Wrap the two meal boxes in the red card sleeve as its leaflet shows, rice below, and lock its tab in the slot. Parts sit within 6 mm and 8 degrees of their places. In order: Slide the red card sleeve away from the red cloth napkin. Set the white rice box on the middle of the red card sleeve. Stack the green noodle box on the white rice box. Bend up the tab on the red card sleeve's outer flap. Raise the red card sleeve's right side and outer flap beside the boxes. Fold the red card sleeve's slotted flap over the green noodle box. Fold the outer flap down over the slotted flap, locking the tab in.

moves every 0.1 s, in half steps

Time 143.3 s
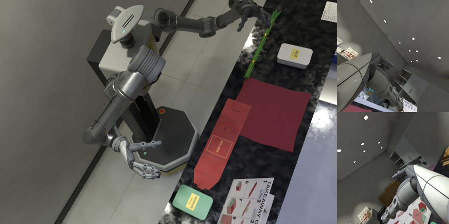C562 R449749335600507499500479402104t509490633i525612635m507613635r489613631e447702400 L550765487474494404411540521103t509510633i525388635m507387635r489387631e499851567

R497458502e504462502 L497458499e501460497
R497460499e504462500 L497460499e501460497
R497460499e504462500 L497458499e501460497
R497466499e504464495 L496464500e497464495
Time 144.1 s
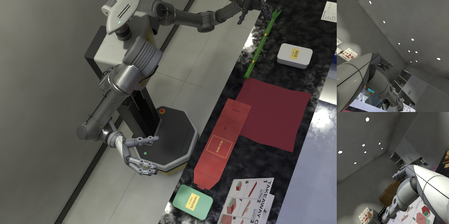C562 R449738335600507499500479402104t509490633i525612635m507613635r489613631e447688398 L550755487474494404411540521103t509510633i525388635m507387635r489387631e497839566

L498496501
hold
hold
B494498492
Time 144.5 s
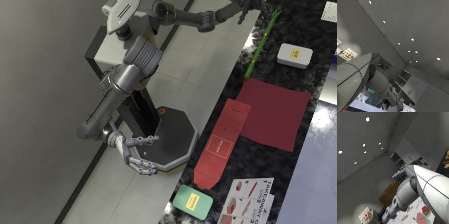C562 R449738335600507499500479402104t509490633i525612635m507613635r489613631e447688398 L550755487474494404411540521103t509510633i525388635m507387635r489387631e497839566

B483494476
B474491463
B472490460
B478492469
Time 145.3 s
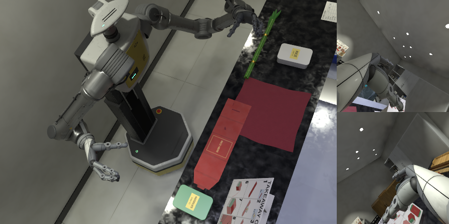C562 R419738330599508487489479403104t509490633i525612635m507613635r489613631e425689394 L537755469463494407414540532103t509510633i525388635m507387635r489387631e494839554

hold
hold
hold
hold
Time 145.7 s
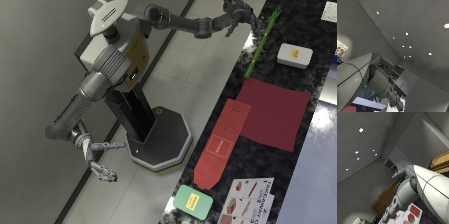C562 R417738330599507487489479403104t509490633i525612635m507613635r489613631e424688393 L535754469463494407414540532103t509510633i525388635m507387635r489387631e494839554

hold
hold
hold
Lt499505498i500494497m500497498r500499500
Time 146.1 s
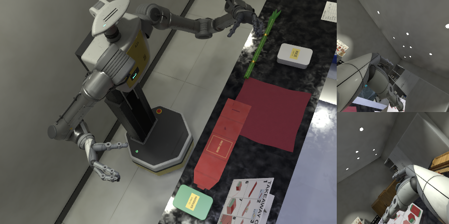C562 R419738330599508487489479403104t509490633i525612635m507613635r489613631e424689393 L537755469463494407414540532103t509510633i525387635m507387635r489387631e494839554

Lt498514494i500484492m500489494r500493496
Lt497523487i500477485m500478486r500484490
Lt498524484i500477481m500477483r500475483
Li500486486m500481483r500477482
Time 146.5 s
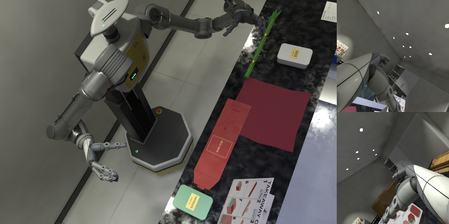C562 R418738330599507487489479403104t509490633i525612635m507613635r489613631e424688393 L536754469463494407414540532103t506533621i525363618m507365620r489366619e494839554

Lt499510491i500492491r500487487
Lt500504496i500496496m500495495r500495494
Li500498498r500498497
R493498501
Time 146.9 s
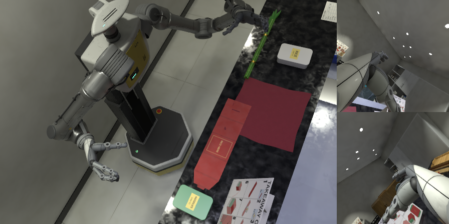C562 R419738330599507487489479403104t509490633i525612635m507613635r489613631e424688393 L536754469463494407414540532103t506539615i525358612m507357612r488357609e494839554

Rt499495498i500507497m500503498r500501500
Rt498486493i500517490m500512493r500507496
Rt498478488i500523485m500521486r500513492
Rt498477485i500523481m500521484r500522485
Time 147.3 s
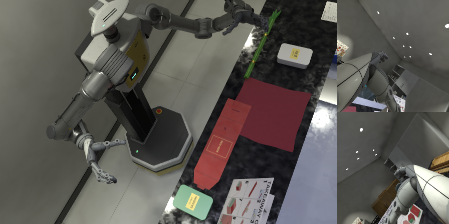C562 R418738330599507487489479403104t507477626i525631624m507628626r489622626e424688393 L536754469463494407414540532103t506539615i525358612m507357612r488357608e494839554

Rt498484489i500513488m500518485r500521483 L496498501
Ri500508491m500511490r500513488
Rm500506494r500507493
Rr500505495
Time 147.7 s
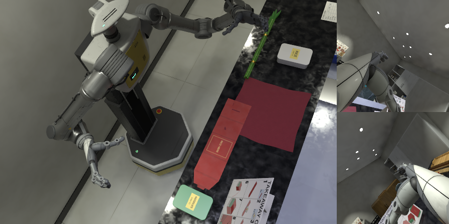C562 R418738330599507487489479403104t506462617i525642612m507642613r488640611e424688393 L536754469463494407414540532103t506539615i525358612m507357612r488357608e494839554

Rt500498497
Rr500502498
hold
hold
Re523518494
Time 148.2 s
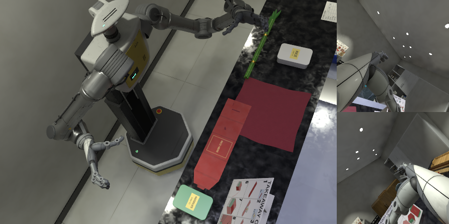C562 R418738330599507487489479403104t506461614i525642612m507643612r488643608e424688393 L536754469463494407414540532103t506539615i525358612m507357612r488357608e494839554

Re539532488
R497502500e543536485
R487512485505506509500e520518493 L493498504496506511500
R472526466511516519500e509506498 L485494507492514525500
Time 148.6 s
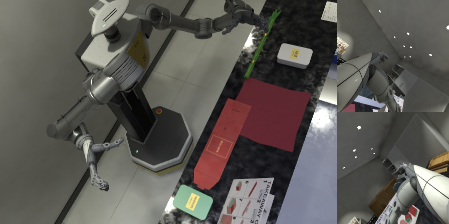C562 R417740327598513484486481403104t506461614i525642612m507643612r488643608e430694390 L536754470460490409413535534103t506539615i525358612m507357612r488357608e493839554

R455540446517526533500e529524494 L476492509486522540500
R447550430523534546500 L472492507484528553500
R453548428520538556500 L480498501485532560500
R465540433512538561500 L491502495484532562500
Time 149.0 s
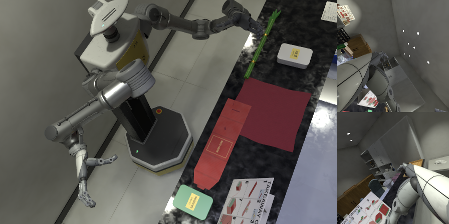C562 R407750314585543469471487405104t506461614i525643612m507643612r488643608e439703388 L531752471452466419413509548103t506539615i525358612m507357612r489357608e491842555

R484530443503532566500 L498506491484528562500
R500522453497526568500 L498508488487528563500
R518520462491516570500 L498510486488526564500
R535524471486504571500e579634541 L500514484491524565500
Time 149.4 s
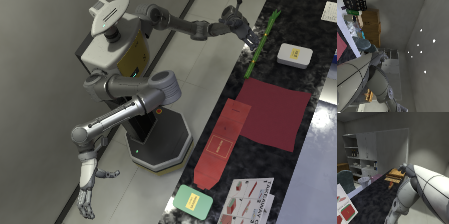C562 R406758302543578454467466412104t506461614i525643612m507643612r488643608e458727392 L532753468463433435432471568103t506539615i525358612m507357612r489357608e488844555

R552532478485494570500e565632547 L502518480491524565500
R564538486487486568500 L508522478493522566500
R571546495490478566500 L511526475494520568500
R575554500491472565500e527630545 L509530474494518568500
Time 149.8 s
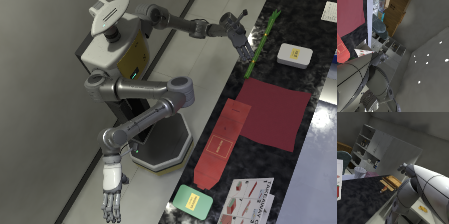C562 R420767299506586450501450414104t506461614i525643612m507643612r488643608e470754402 L535758464492418443465449579103t506539615i525358612m507357612r489357608e486844559

R575560505492466562500e516642538 L508534475495516566500
R574562511493462558500e503658529 L509536474497514568500
R575564518492458556500e486668524 L510540471498512569500
R576566523491454552500e470666517 L510544471498512569500
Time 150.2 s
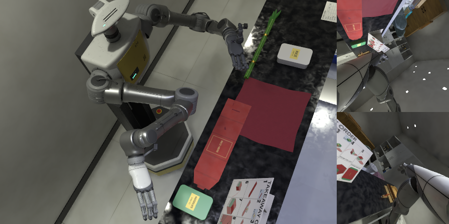C562 R434779301485582444541454422104t506461614i525643612m507643612r488643608e471787409 L539766459524420445498443582103t506539615i525358612m507357612r489357608e488838567

R577568524490450547500e457658515 L507548471498510569500
R577566527489448546500e445646509 L506552469501508570500
R575564537486444540500e436636511 L503554469502506571500
R572566546487440534500e427626506 L501558470502506571500
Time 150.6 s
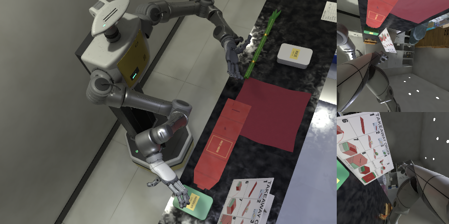C562 R454794309483568428584472454104t506461614i525643612m507643612r488643608e460819412 L543780451562445444535455582103t506539615i525358612m507357612r489357608e496819578

R572564555489436527500e415622495 L500560472504502570500
R571564560491434523500e404616481 L498564470506500570500
R569564564491432520500e393608469 L495566473508498572500
R568562569490430519500e385594455 L492570475509494570500
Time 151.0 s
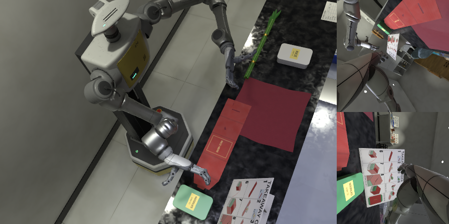C562 R471808323508560420599488501104t506461614i525643612m507643612r488643608e439844410 L544796445581485444553477582103t506539615i525358612m507357612r489357608e506797579

R557560580493430514500e377582449 L488572476511492569500
R543558592499430508500e371568446 L485574479511490569500
R529554601503430503500e368554441 L479574481514486569500
R522552604504432502500e364540434 L476576484517482567500
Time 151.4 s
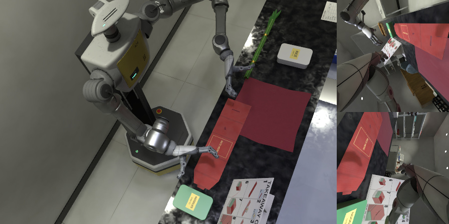C562 R481819341537559428590496544104t506461614i525643612m507643612r488643608e412859400 L542813442583527451552496585103t506539615i525358612m507357612r489357608e513785573

R517552605506434501500e367526431 L477582482518480566500
R519552604507434499500e402514457 L482588476520478564500e530480439
R530562595507442499500e445512496 L501592460517484548500
R545574579504456499500e458508496 L524594444510490531500
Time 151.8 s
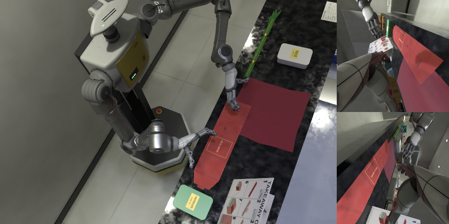C562 R489834367566561456559495581104t506461614i525643612m507643612r488643608e391864393 L540837435567567469538505592103t506539615i525358612m507357612r489357608e519782560

R561586558504472499500e469506500 L543590433504496515500
R568592537e485506510 L549584425
R559582524502496499500e491502502 L541568434500500500500
R543564517e497500500 L531552450
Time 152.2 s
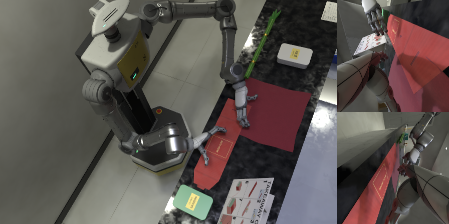C562 R502851374569562462552494585104t506461614i525643612m507643612r488643608e387865394 L549853422564571471536505593103t506539615i525358612m507357612r489357608e522793543

R522534510 L515528472
R505508503
L498496501
hold
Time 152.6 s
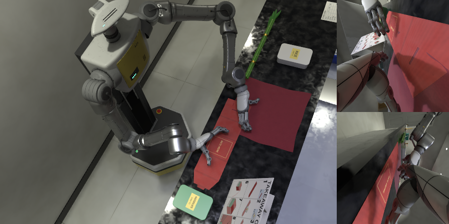C562 R504856375569562463552494585104t506461614i525643612m507643612r488643608e386865395 L551857418564571471536505593103t506539615i525358612m507357612r489357608e521797539

hold
hold
hold
R496496498 L497496500
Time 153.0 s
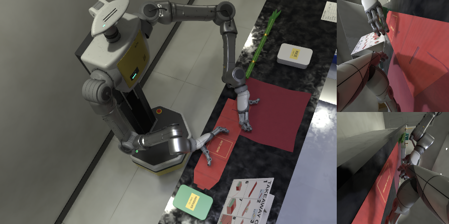C562 R505856375569562463552494585104t506461614i525643612m507643612r488643608e386865395 L551857418564571471537505593103t506539615i525358612m507357612r489357608e521797539

hold
L496496501
hold
R500498500
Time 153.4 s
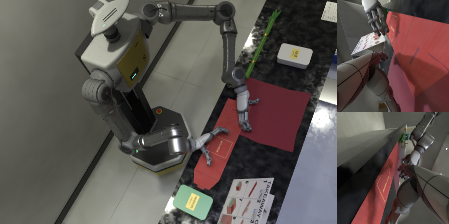C562 R504856375569562463552494585104t506461614i525643612m507643612r488643608e386865394 L551857418564571471537505593103t506539615i525358612m507357612r489357608e521797539

R500502500 L503508500
R503512500 L510528499
R506522501 L513540500
R507528502 L508534501
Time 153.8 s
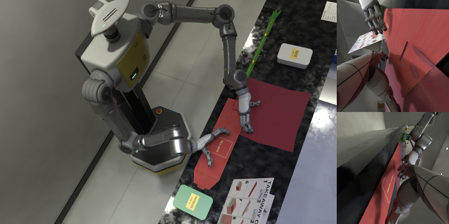C562 R506859375569562463552494585104t506461614i525643612m507643612r488643608e386865395 L554863418564571471537505593103t506539615i525357612m507357612r489357608e520801538

R507528502 L501520502
R503520503
R500510503
R500508500 Li503501501
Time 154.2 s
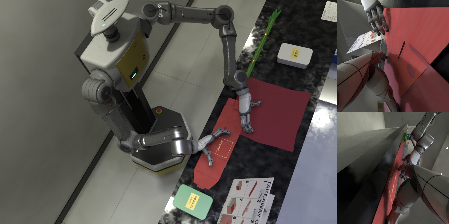C562 R507863375569561463552493585104t506461614i524643612m507643612r488643608e385866396 L554864418565571471537505593103t506539615i522357611m507357612r489357608e520802537

R500506500
Li504502502
Ri502499501
Ri503499501 Li505502502
hold
Li506502502
Ri504499501 L498510501i506503502
R498504501 L498512501
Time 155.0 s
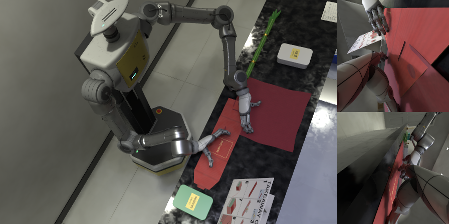C562 R507863375569561462552494585104t506461614i523643611m507643612r488643608e385866396 L554863417564571470537505593103t506539614i523357611m507357612r489357608e520803537

R494506502 L502512499i506503502
R491506505i504498501 L504512499
R487506506i505498501e492506509 L507512496i506503503
R484506506e489506512 L510512497i506503503
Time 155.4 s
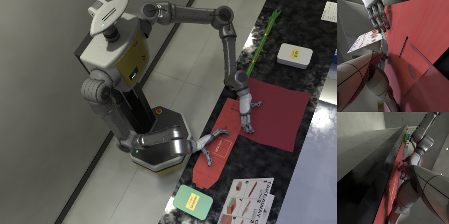C562 R505863376569561462552493585104t506461614i523642611m507643612r488643608e384866397 L555863417564571470537506593103t506540614i525356610m507357612r489357608e520803537

R484506506i505499502e486504509 L510512497
R484506508e485504507 L510512497i505505504
R484506508i506498502e485504507 L510512497
R482506507e485504507 L510512497
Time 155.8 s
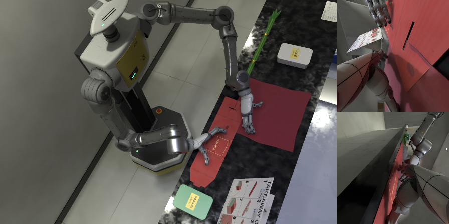C562 R501863378569561463552493585104t506461614i524642612m507643612r488643608e382867398 L556863416564571470537506593103t506540614i526356610m507357612r489357608e520802535

R482506507e485504507 L512512498i504506505
R482506507e485504507 L512512498
R482506507i507498501e485502507 L512512498
R484506508e485502507 L512512498i503507505
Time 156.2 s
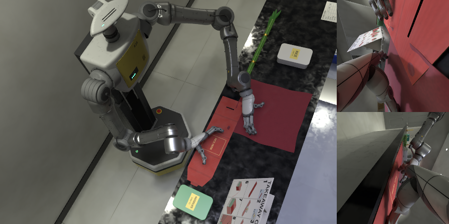C562 R498863379569561463552493585104t506461614i524642611m507643612r488643608e379868400 L558863415564571470537506593103t506540614i526356611m507357612r489357608e520802534

R484506508e485502507 L512512498i503507506
R482506507498498501500e485502507 L510512497
R482506507e484502506 L510514497
R482506507 L512514498t500499500i503507505
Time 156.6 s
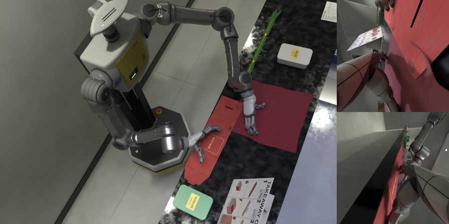C562 R495863381570561463552493585104t506461614i524642611m507643612r488643608e376868402 L559863414564571470537506593103t506540614i525357612m507357612r489357608e520802533

R482506507i507499502 L512514498
R485506507 L513514497i503507505
R487506506 L513512497
R490508503 L512512498
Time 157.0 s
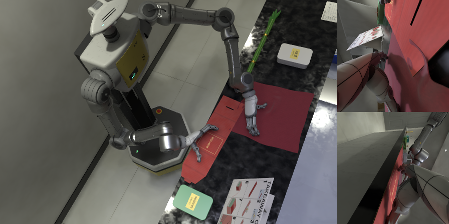C562 R492863382570561463552493585104t506461614i524643612m507643612r488643608e373868403 L561863413564571470537506593103t506540614i525358612m507357612r489357608e521801532

R494508502
Ri508498501
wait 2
R502492499498500501500i508498501
R509480495
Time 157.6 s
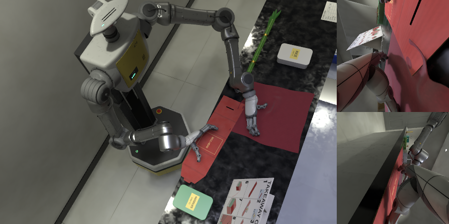C562 R492862382569562463552493585104t506461614i527642612m507643612r488643608e373868402 L561863413564571470537506593103t506540614i525358612m507357612r489357608e521801531

R534480485498504501500e533490462
R556490474500506503500i498500499e550486453
R567494471500508503500i494501499
R567496471501508502500i494502499 Lt500499501i504505504
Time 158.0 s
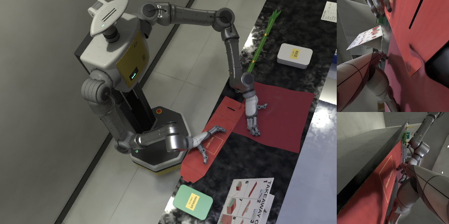C562 R500860378567563461555494584104t506461614i530641612m507643612r488643608e383866395 L561863413564571470537506593103t506540614i524358612m507357612r489357608e521801531

R561502473501508502500
R550508476501506502500
R528512487500504500500i499500500
R507514496500502500500
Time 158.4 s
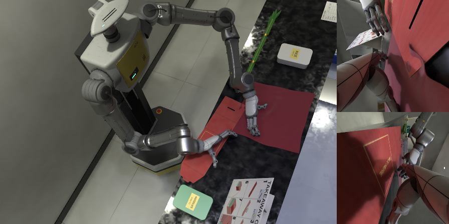C562 R513862372564564458559494580104t506461614i525643612m507643612r488643608e392864393 L561863413564571470537506593103t506540614i524358612m507357612r489357608e521801531

R500510500 L503512503i505505504
R500506500
hold
hold
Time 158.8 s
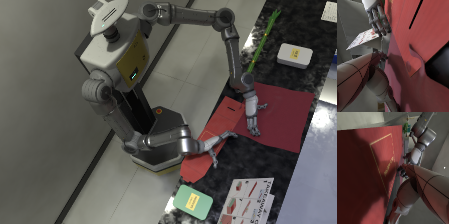C562 R513863372564564458559494580104t506461614i525643612m507643612r488643608e392864394 L561863413564571470537506593103t506540614i524358612m507357612r489357608e521801531

hold
hold
R501502502 Li505505503
R500502503
R500502503i501500500e505502509 Li506505503
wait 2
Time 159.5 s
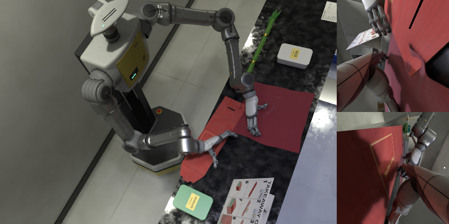C562 R513863373564564458559494580104t506461614i524642612m507643612r488643608e392864395 L561863413564571470537506593103t506540614i524358611m507357612r489357608e521801531

hold
R498502501i502500500
R497502505500498500500
R494502508500496500500 Li506504504
R491502508500494500500
R491502508500494500500
